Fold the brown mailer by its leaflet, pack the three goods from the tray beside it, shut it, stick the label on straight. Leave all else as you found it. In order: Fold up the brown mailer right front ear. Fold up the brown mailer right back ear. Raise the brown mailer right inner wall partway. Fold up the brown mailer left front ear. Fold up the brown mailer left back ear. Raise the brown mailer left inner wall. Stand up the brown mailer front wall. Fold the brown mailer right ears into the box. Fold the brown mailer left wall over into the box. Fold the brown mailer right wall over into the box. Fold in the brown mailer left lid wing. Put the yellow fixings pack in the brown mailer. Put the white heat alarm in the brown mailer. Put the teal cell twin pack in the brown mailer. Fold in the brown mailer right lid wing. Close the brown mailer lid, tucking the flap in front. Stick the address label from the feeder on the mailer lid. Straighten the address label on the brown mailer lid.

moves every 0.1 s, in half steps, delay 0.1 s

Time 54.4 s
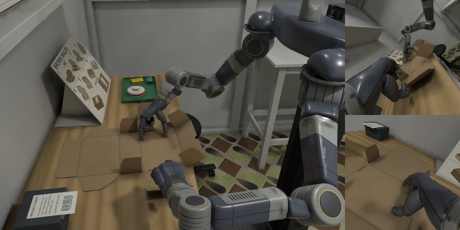C532 R481665480509594466403499474050t519502624i516589625m506544573r490540565l478539558e545653561 L496651402471582550513555418013t517473606i517434607m506456574r490459566l479461559e583634371

L495534524
L495526524e501508506
L496516516l500500499
hold
L498500502
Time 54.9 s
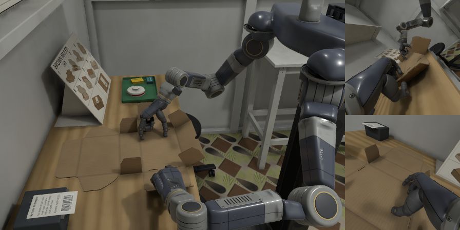C532 R481665480509593466403499474050t519502624i516589625m506544573r490540565l478539558e545653561 L495659407471582549513555417013t518473606i518433607m506456574r490460566l478461560e584638373

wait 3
Lt500495500i500504500
hold
Li501504500
Li501505500
hold
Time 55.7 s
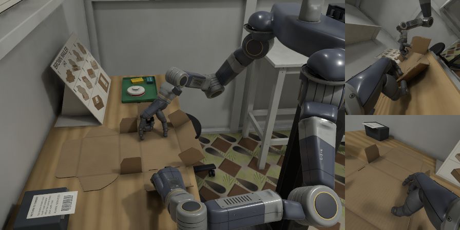C532 R481665480509593466403499474050t519502624i516589625m506544573r490540565l478539558e545653561 L495659407471582549513555417007t518468606i518437607m506456574r490460566l478461559e584638373

Lt500499500i500504500
Lt500498500i500504500
Lt500497500i500504500
Lt500497500i501505500
Lt500497500i501505500
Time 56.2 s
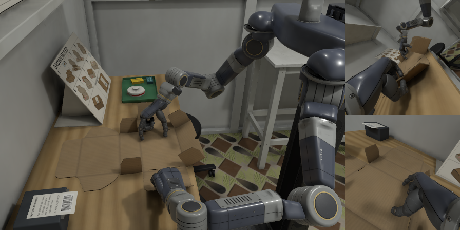C532 R481665480509593466403499474050t519502624i516589625m506544573r490540565l478539558e545653561 L495659407471582549513555417001t518466606i518443608m506456574r490460566l478461559e584638373

Lt500497500i501505500
Lt500497500i500503500
Lt500498498i500502498m500500499r500500499
Lt501492494i501508494m500500497r500500497l501500498
Lt502486491i503513490
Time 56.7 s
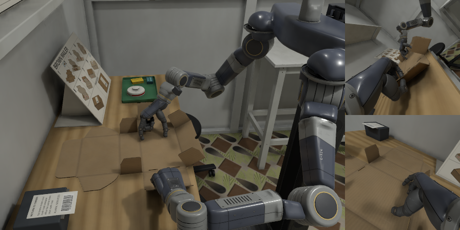C532 R481665480509593466403499474050t519502624i516589625m506544573r490540565l478539558e545653561 L495659407471582549513555417000t518463607i519447608m506456574r490460566l478461559e584638373

Lt502485491i503514490m500500497r500500497l501499497
Lt502484491i504515490m500500497r500500497
Lm500500497r500500497l500500498
Lm500500497r500500497l500500498
Li504516489m500500497r500500497l500500498
